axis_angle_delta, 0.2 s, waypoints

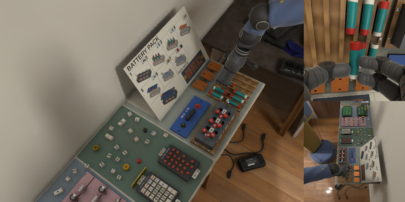R 832 -197 65, 6 24 -97, -53 83 17, 11, tips 0 -18 159, 15 16 160, -15 16 160. Base. Camera 227 318 1092, 53 -15 -83, -40 -91 -9

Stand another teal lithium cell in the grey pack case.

position: -2.1 -0.1 1.2; rotation: 0.61 -0.78 0.11 11.4; gripper: 0.0; thumb: 0.0 0.5 -0.3; index: 0.0 -0.5 -0.2; middle: 0.0 -0.4 -0.2
